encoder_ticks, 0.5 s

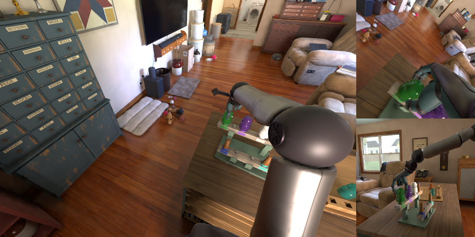R joints -18 32 -1 79 -16 36 25, 658 172 226, -2 -2 -100, 100 4 -2, 50, tips 15 14 125, 24 78 126, 6 78 126, -10 40 62, -22 40 55. Torso joints 625. Base. Camera 18 188 735, 66 30 -69, 41 -91 0
1843,2407,2042,2946,1864,2452,2335,50,15,14,125,24,78,126,6,78,126,-10,40,62,-22,40,55,625,0,0,2048

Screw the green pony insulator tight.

2215,2567,2509,2785,2053,2652,1445,39,15,19,125,24,72,126,7,72,126,-10,40,66,-21,39,59,625,0,0,2048
